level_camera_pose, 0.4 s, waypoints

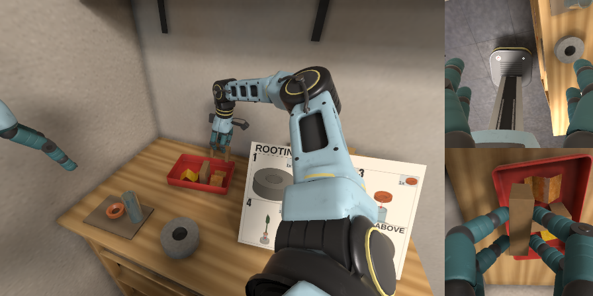R -5 441 638, -8 100 5, -36 2 -93, 18, tips 19 -15 131, 19 19 131, -19 18 131, -19 -17 131. L -300 210 209, 0 100 0, 57 0 82, 112, tips 19 66 131, 19 -66 131, -19 -66 131, -19 66 131. Base. Head -55 35. Camera 581, 0 58 82, 100 0 0
R499610410492600505464502407018t500500500i500500500m500500500r500500500 L425552302500600500557500582112t500500500i500500500m500500500r500500500 B500500500 E500500

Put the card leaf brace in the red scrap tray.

R500619413490599506480504402004t500514495i500479491m500478491r500518492
